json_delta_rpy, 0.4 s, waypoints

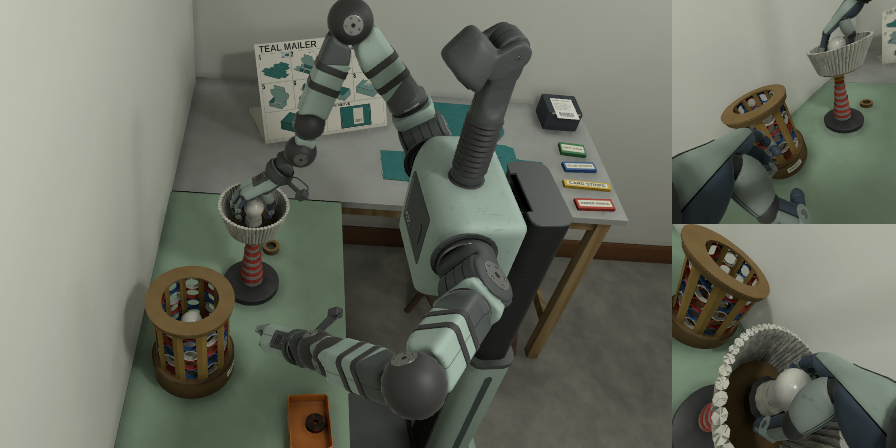R 434 -204 248, 0 1 -100, 100 4 0, 53, tips 13 7 105, 17 72 105, 4 72 106, -10 72 102. L 383 122 210, -21 -40 -89, -89 46 0, 31, tips 13 -10 91, 13 -70 91, 5 -36 62, -8 -34 55. Base. Camera 495 928 1368, -16 -69 -70, -99 11 11

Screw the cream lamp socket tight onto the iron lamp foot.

{"right": {"position": {"x": -0.1, "y": -0.6, "z": 0.0}, "rotation": {"roll": -0.2, "pitch": -0.3, "yaw": 41.7}, "grip": 0.66, "thumb": {"thumb_x": 0.2, "thumb_y": 0.2, "thumb_z": -0.1}, "index": {"index_x": 0.0, "index_y": 0.3, "index_z": 0.0}, "middle": {"middle_x": -0.4, "middle_y": 0.2, "middle_z": -0.1}, "ring": {"ring_x": 0.0, "ring_y": 0.2, "ring_z": 0.0}}, "left": {"position": {"x": -0.2, "y": 0.1, "z": 0.0}, "rotation": {"roll": 0.1, "pitch": 0.0, "yaw": 0.0}, "thumb": {"thumb_x": 0.1, "thumb_y": 0.9, "thumb_z": 0.1}, "index": {"index_x": 0.0, "index_y": -0.1, "index_z": 0.0}, "middle": {"middle_x": 0.0, "middle_y": 0.0, "middle_z": 0.1}, "ring": {"ring_x": 0.0, "ring_y": -0.3, "ring_z": -0.5}}}
